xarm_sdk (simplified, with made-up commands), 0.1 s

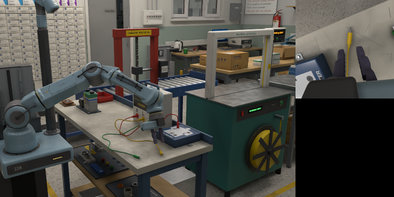R 538 488 57, 43 -5 -90, -15 -99 -1, 23. Base. Camera 1550 -263 587, -80 54 -26, 56 83 0
arm.set_servo_cartesian([537.6, 488.0, 56.9, -179.4, -25.5, -8.7])
arm.set_gripper_position(268)
base.move(0.0, 0.0, 0.0)

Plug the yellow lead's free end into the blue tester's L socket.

arm.set_servo_cartesian([539.7, 487.3, 51.9, -179.4, -25.6, -8.6])
arm.set_gripper_position(327)
